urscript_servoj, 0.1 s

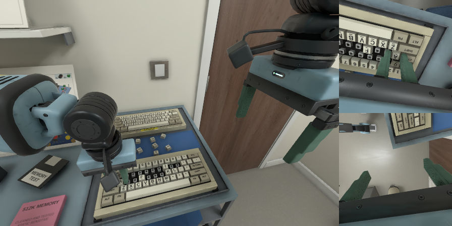R joints 153 42 -93 112 -55 100 -31, 389 -175 231, -1 0 -100, 97 22 -1, 110. L joints 137 38 -103 124 103 -80 96, 393 133 51, 0 0 -100, -23 97 0, 21. Torso joints 412. Camera 199 0 400, 82 0 -57, 0 -100 0
servoj([2.6776, 0.7355, -1.6164, 1.9553, -0.9665, 1.7464, -0.5328]) # right
rq_move(1) # right
servoj([2.3889, 0.6593, -1.8051, 2.1647, 1.8011, -1.4044, 1.6811]) # left
rq_move(207) # left
set_torso([0.412])

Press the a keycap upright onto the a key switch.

servoj([2.3932, 0.6601, -1.8001, 2.1630, 1.8086, -1.4093, 1.6791]) # left
rq_move(182) # left
